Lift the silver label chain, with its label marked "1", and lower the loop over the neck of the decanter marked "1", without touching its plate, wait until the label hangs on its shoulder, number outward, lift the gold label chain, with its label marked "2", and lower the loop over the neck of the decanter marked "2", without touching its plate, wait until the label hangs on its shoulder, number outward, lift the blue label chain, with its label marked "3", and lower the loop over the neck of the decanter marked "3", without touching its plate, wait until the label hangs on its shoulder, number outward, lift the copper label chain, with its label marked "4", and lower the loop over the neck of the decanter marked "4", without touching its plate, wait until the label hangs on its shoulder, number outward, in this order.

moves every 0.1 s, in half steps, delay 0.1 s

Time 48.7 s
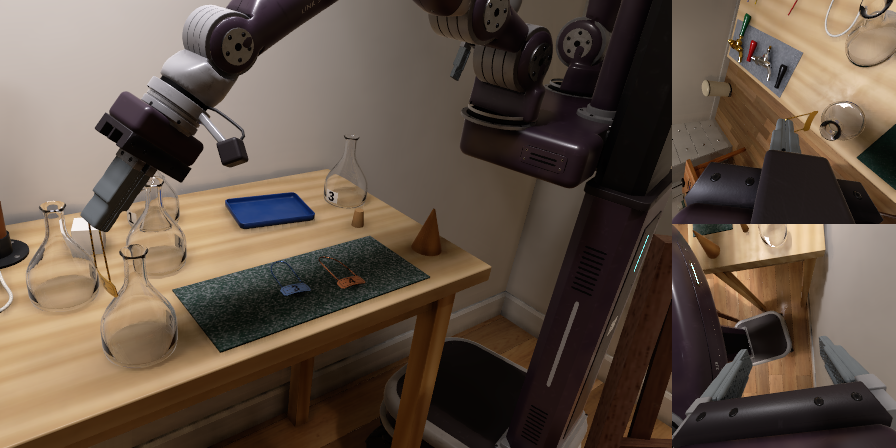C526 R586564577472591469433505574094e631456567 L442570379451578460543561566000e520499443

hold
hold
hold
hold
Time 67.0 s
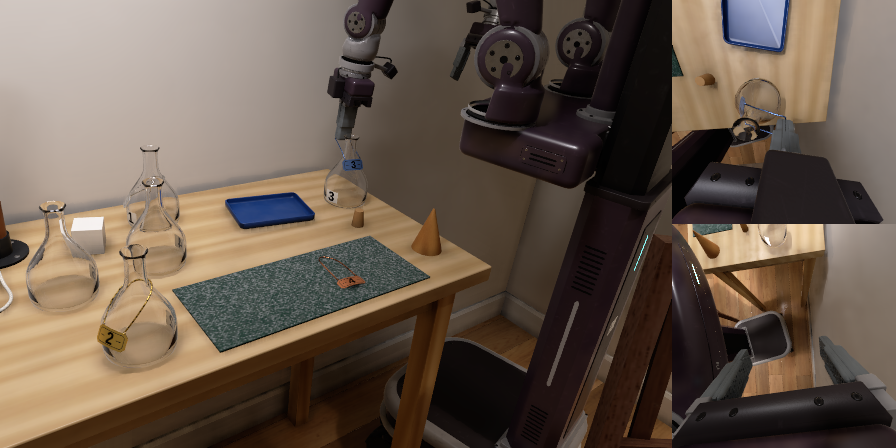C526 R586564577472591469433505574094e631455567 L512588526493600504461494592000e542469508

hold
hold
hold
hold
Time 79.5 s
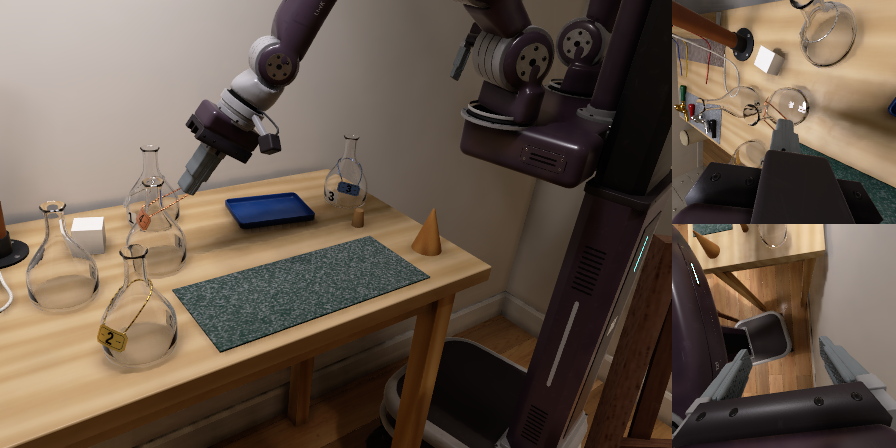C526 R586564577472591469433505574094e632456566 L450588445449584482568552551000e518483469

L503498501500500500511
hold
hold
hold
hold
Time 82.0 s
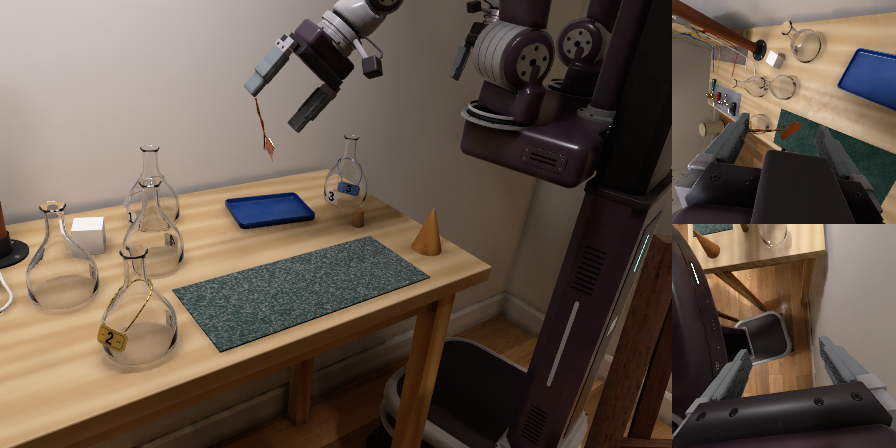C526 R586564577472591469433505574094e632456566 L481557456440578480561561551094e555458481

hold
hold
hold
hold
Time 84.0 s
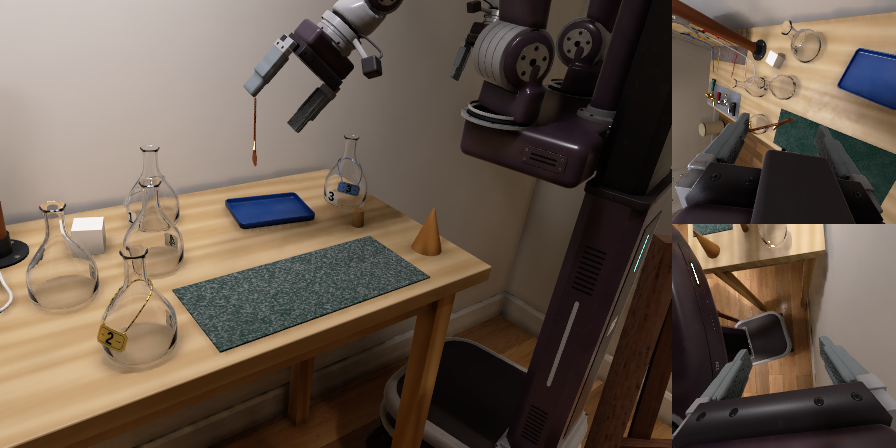C526 R586564577472591469433505574094e632456566 L481557456440578480561560551094e555458481

hold
hold
hold
hold
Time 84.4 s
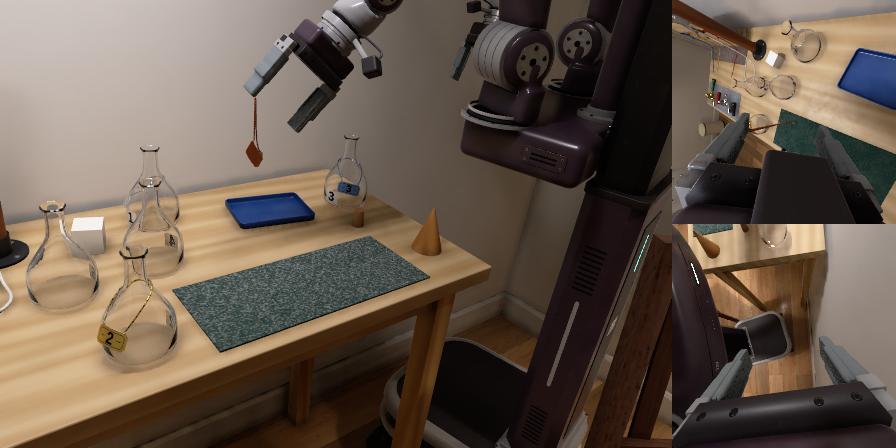C526 R586564577472591469433505574094e632456566 L481557456440578480561560551094e555458481

hold
hold
hold
hold
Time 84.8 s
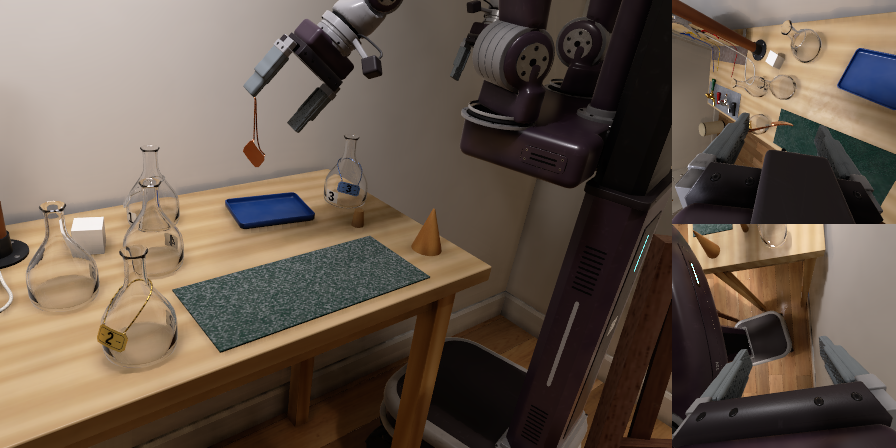C526 R586564577472591469433505574094e632456566 L481557456440578480561560551094e555458481

hold
L500504496500500500493
L499510487499500498485
L498518479498500494500
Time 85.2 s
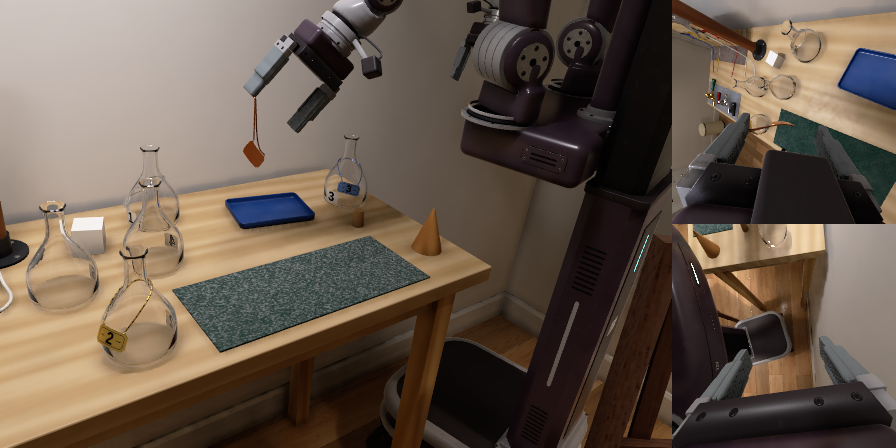C526 R586564577472591469433505574094e632456566 L481557456440578480561560551093e555458481

L495524474497500493493
L495532467495500493500
L494538461494500492492
L494540455495500489500
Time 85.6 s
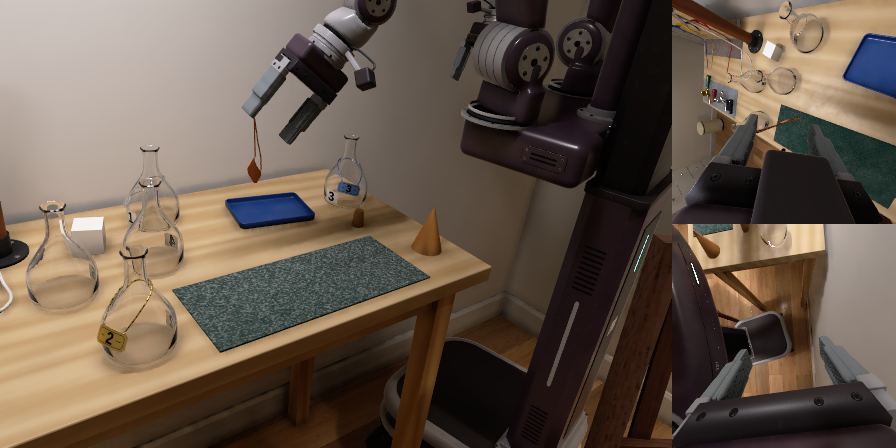C526 R586564577472591469433505574094e632456566 L480563450444580478564558549072e549461477

L494540455495500489492
L494540455496500491500
L493540453496500491492
L494540455498500490500
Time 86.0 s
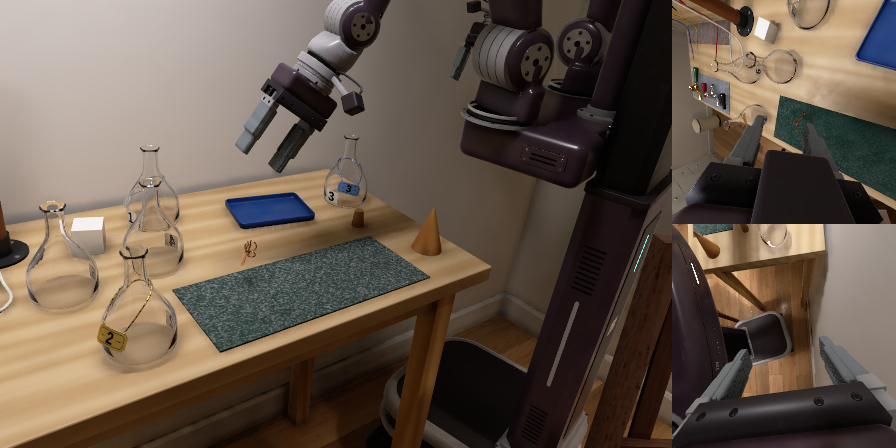C526 R586564577472591469433505574094e632456566 L478573440451584476569554547056e540466470

L494540455499500492494
L495540457499500492500
L495538458499498492500
L496530465499498494500
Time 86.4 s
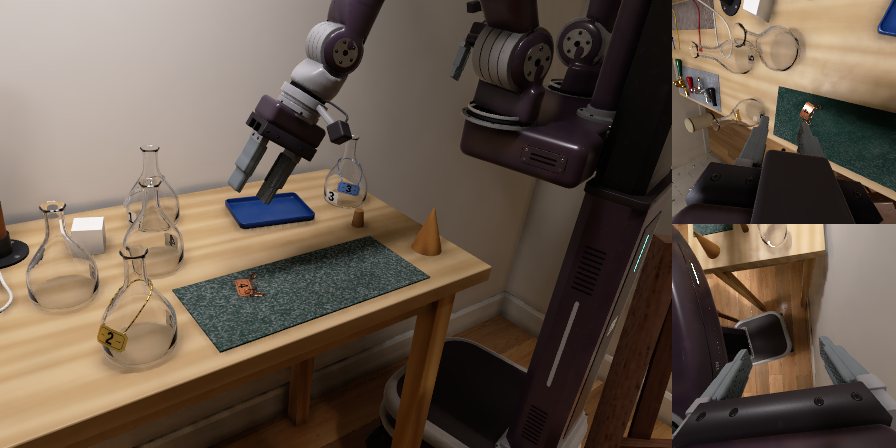C526 R586564577472591469433505574094e632456566 L476582431457587476574549547042e532474463

L496522471499500494500
L498514479
L501510487
L503504492
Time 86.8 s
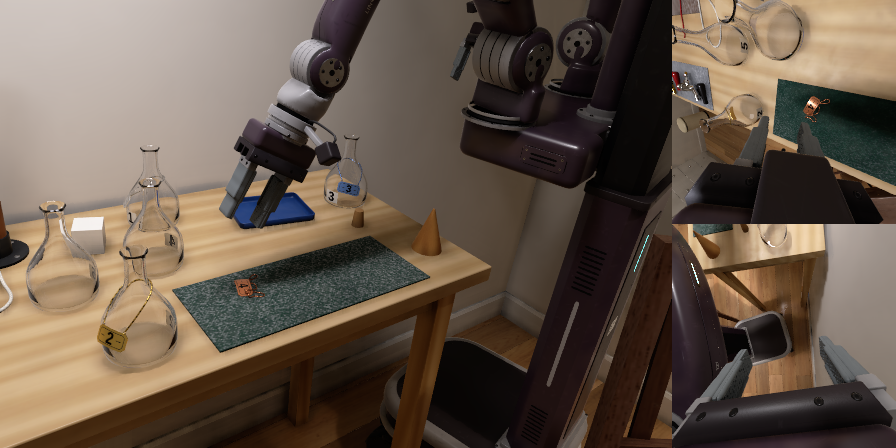C526 R586564577472591469433505574094e632456566 L474588424461589476576545547042e529479458

L503500497500500500500
hold
hold
L506504504508486499503
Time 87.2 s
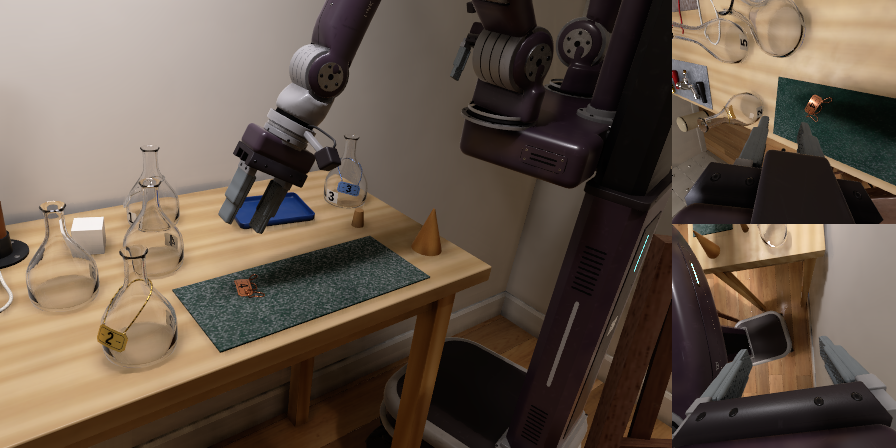C526 R586564577472591469433505574094e632456566 L475589423462589476576546547042e528480457

L509512505516472497504
L511520506521464498500
L514524507524458496500
L515524509524456494500
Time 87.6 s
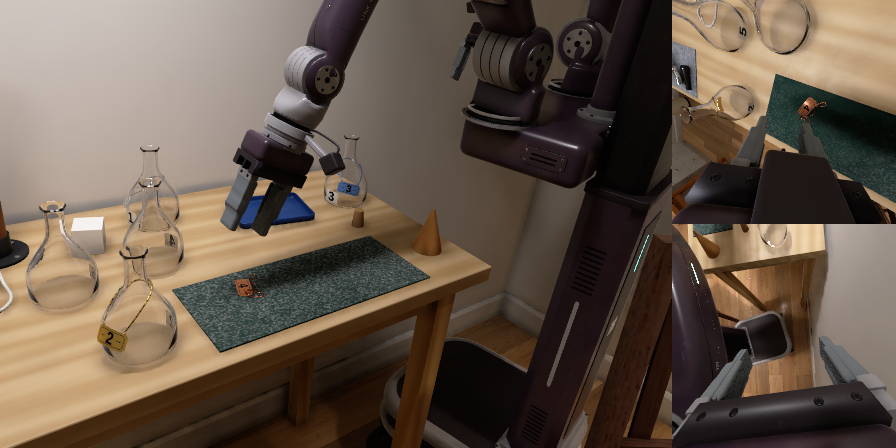C526 R586564577472591469433505574094e632456566 L476592424467592479566539564046e527481457

L515522509521456493505
L515524509521456493500
L514524507520454491500
L516524506519454490500
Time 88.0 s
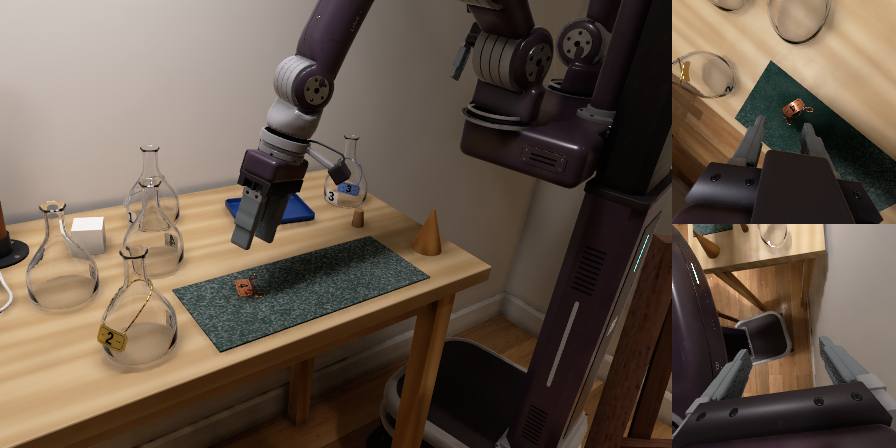C526 R586564577472591469433505574094e632456566 L479598426478596485541523588051e524485455

L517526508518456490504
L515526509515454489500
L512526508514454487500
L511530506514454487500
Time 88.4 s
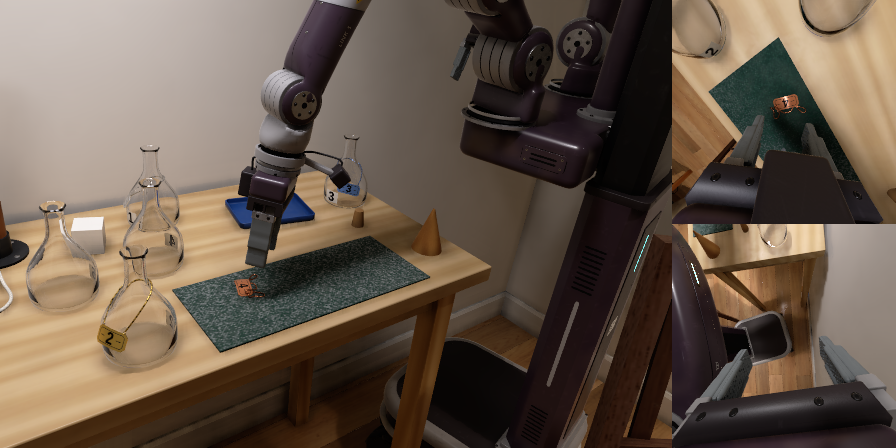C526 R586564577472591469433505574094e632456566 L482604427489599493508508599055e521490453

L510532504512454488500
L506530504508462488500
L503526503506472489500
L503514501504484494500
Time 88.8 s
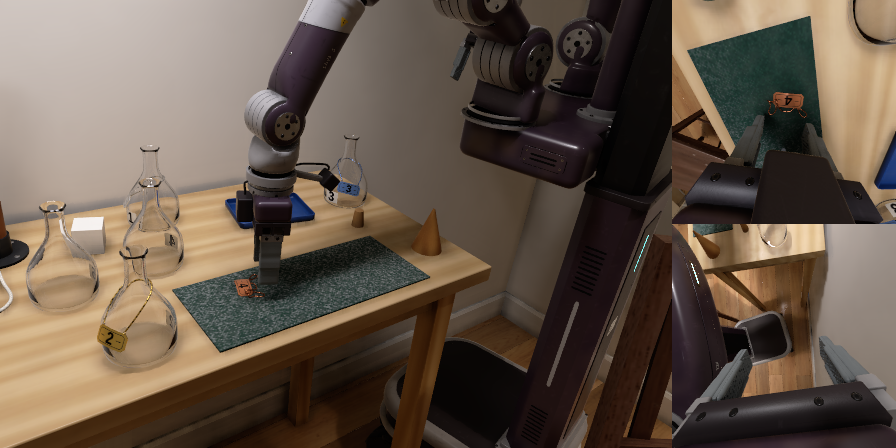C526 R586564577472591469433505574094e632456566 L484610428499600500478500597055e517497450

hold
hold
hold
L499500503498502501473
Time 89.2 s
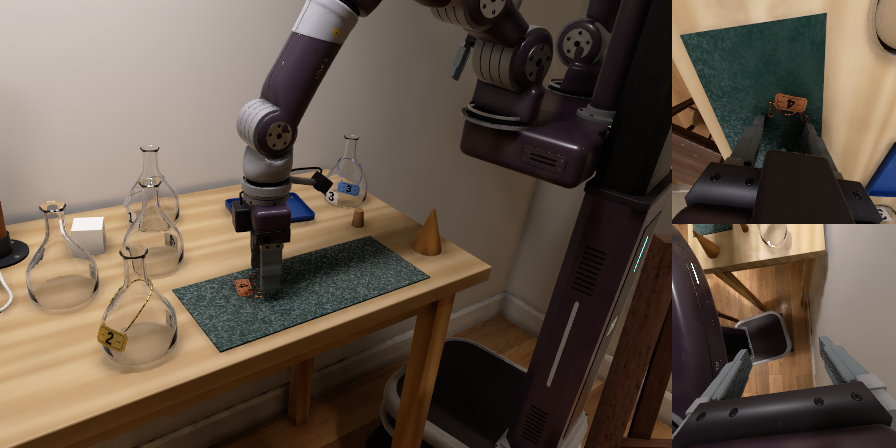C526 R586564577472591469433505574094e632456566 L484613428503600502468499595055e516500449

L497502503500500500460
L498502501500500500460
L500502500501500502485
L503502501
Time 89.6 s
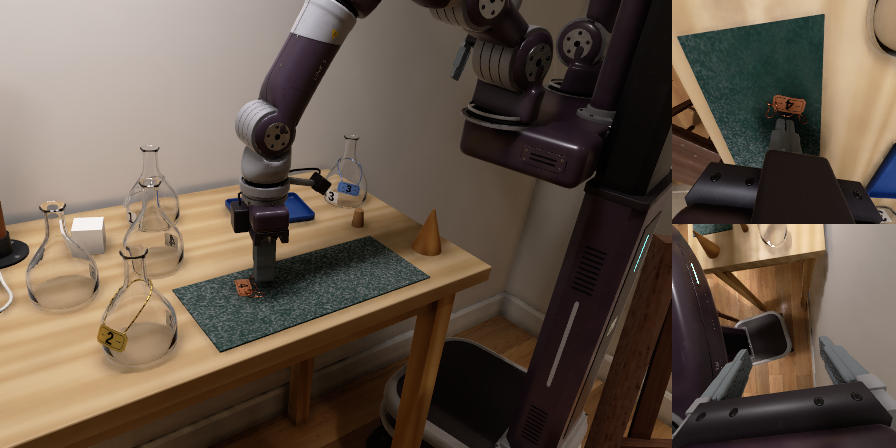C526 R586564577472591469433505574094e632456566 L483614428503600502468499595000e516501450

L503502501500500500500
L501502502
hold
hold
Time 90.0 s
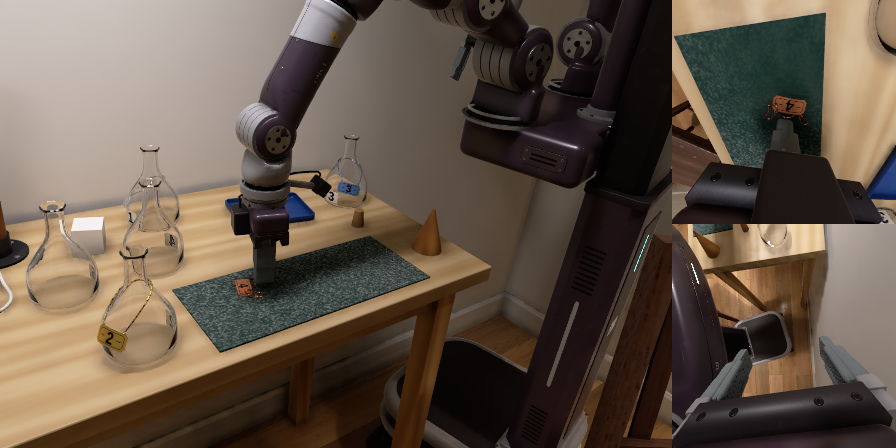C526 R586564577472591469433505574094e632456566 L483615428503600502468499595000e516501449

hold
L502504499
L502510499
L501510502
L501506502
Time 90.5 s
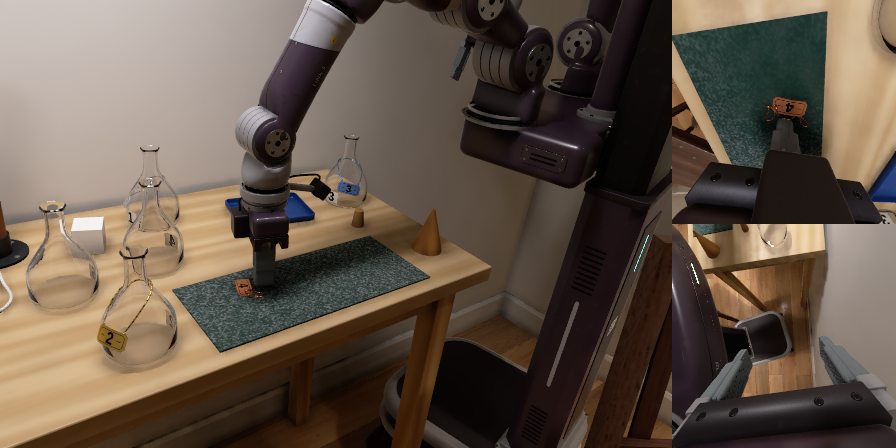C526 R586564577472591469433505574094e632456566 L483616428503600502468499595000e515502449

L503502501
hold
hold
L509500505
